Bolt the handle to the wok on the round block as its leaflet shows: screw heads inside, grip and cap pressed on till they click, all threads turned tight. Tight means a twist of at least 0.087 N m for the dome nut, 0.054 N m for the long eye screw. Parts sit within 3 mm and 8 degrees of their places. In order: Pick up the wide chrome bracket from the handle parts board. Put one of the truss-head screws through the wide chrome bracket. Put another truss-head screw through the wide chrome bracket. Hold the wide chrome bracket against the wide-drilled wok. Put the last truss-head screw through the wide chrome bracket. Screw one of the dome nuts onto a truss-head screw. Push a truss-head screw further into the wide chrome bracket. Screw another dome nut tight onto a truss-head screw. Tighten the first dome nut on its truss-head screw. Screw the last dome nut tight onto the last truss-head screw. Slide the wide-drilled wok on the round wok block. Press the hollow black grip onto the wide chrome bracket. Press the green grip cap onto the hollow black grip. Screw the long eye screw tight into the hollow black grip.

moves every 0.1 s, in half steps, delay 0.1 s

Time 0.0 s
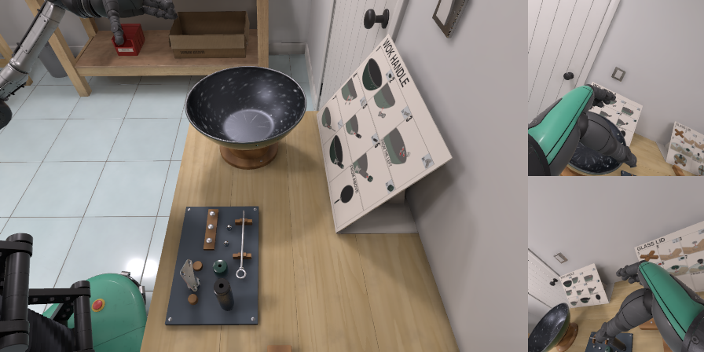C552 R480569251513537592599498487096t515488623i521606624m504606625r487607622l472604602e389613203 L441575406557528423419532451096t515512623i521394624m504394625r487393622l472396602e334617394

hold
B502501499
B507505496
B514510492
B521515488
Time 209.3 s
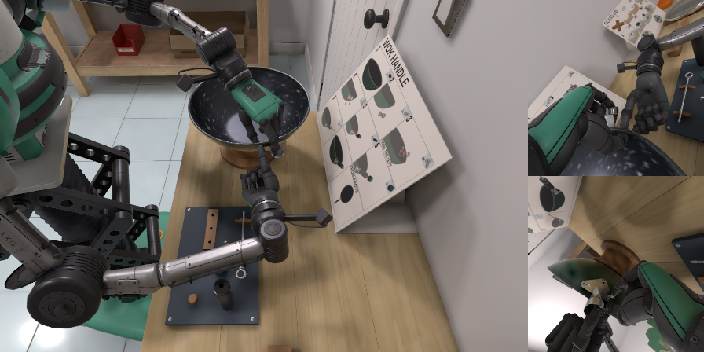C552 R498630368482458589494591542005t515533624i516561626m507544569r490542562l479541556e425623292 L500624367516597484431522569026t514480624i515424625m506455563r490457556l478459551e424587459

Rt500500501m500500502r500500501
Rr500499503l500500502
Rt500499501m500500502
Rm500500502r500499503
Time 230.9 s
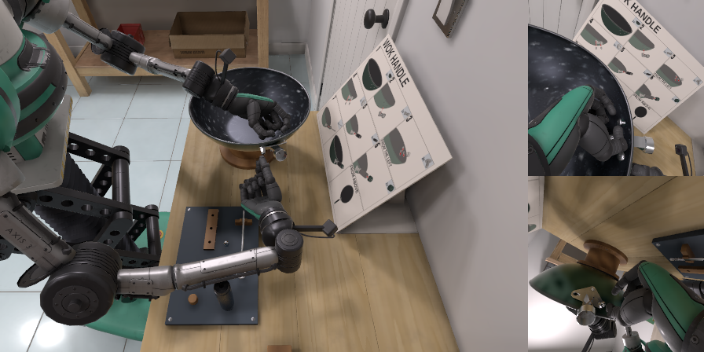C552 R498635364481458589471589536008t515530624i516563625m506544575r490540566l479539559e431620293 L509628378550542424427474437011t517471606i518435608m506457574r490460566l478461559e401617452

hold
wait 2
L502500499
L503502496
L504502494
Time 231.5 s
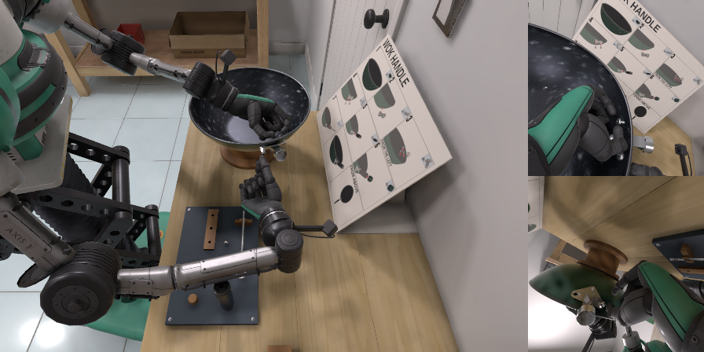C552 R498635364481458589471589536008t515530624i516563625m506544575r490540566l479539559e431620293 L509628378550542424427473437011t517471606i518435608m506457574r490460566l478461559e402618452

L502502495
L503502496
hold
hold
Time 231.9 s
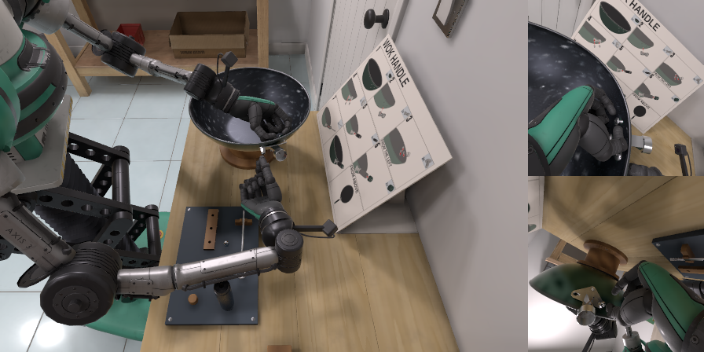C552 R498635364481458589471589536008t515530624i516563625m506544575r490540566l479539559e431620293 L510629377550542424427473437011t517471606i518435608m506457574r490460566l478461559e402618451

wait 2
Lt500498500i500503500
Lt500495500i500505500
Li500505500
Li500505500
Li501505500
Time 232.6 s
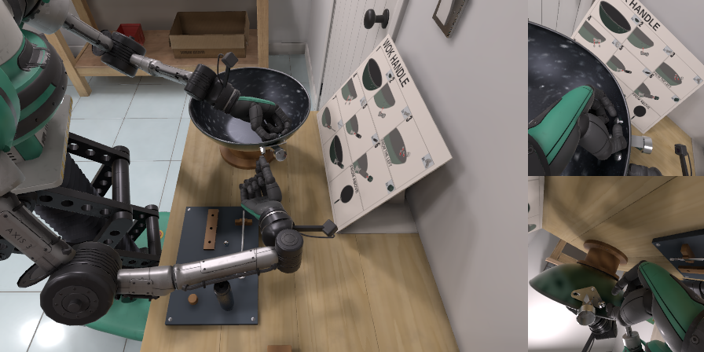C552 R498635364481458589471589536008t515530624i516563625m506544575r490540566l479539559e431620293 L510629377550542424427474437005t517468606i518439608m506457574r490460566l478461559e402618451

Lt500499500i501505500
Lt500498500i501505500
Lt500501500i500501499
Lt500498498i500503497m500500498r500500498l501500499
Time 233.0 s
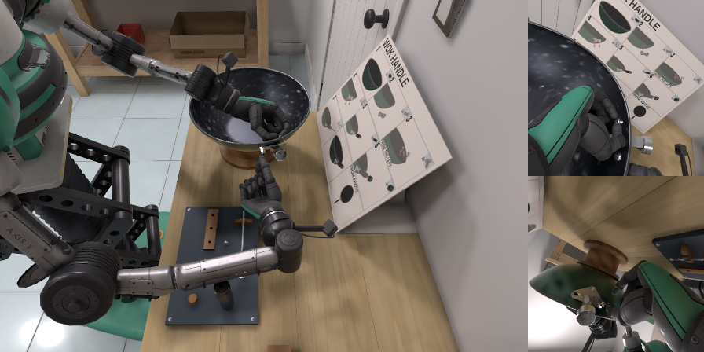C552 R498635364481458589471589536008t515530624i516563625m506544575r490540566l479539559e431620293 L510629377550542424427473437002t517467607i519443609m506457574r490460566l478461559e402618451

Lt501497498m500500497r500500497l501500497
Lt501495498i501504498m500500497
Lm500500497r500500497
Lt500496498m500500497r500500497l500500498
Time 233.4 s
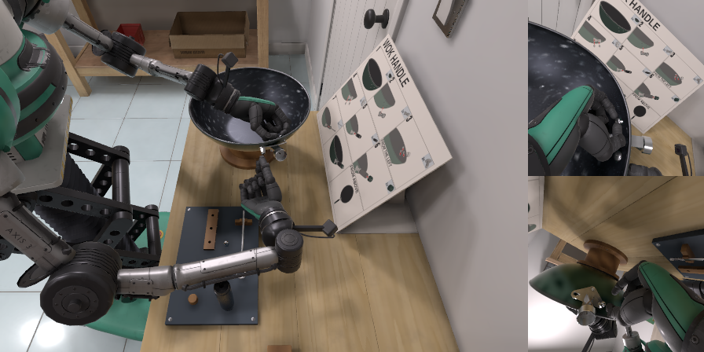C552 R498635364481458589471589536008t515530624i516563625m506544575r490540566l479539559e431620293 L510629376550542424427473437002t518466606i518443608m506457572r490460564l479461557e402618451

Lm500500497l500500498
Lm500500497r500500497l500499498
hold
L500498500m500500497r500499497l500499498
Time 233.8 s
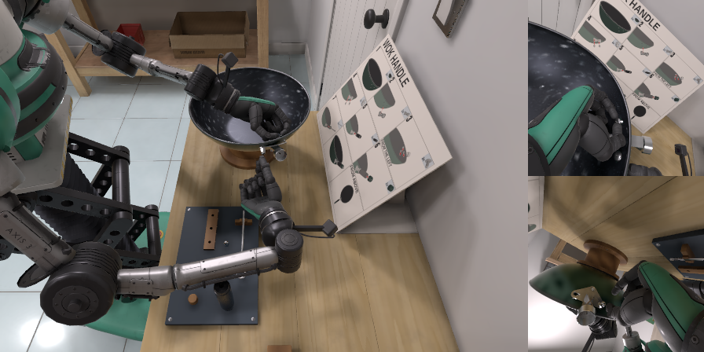C552 R498635364481458589471589536008t515530624i516563625m506544575r490540566l479539559e431620293 L510629377550542424427473437002t518466607i519443608m506456568r490460560l479460554e402618451

hold
L499496498
L499496498
L499496498501502502500m500499499r500499499
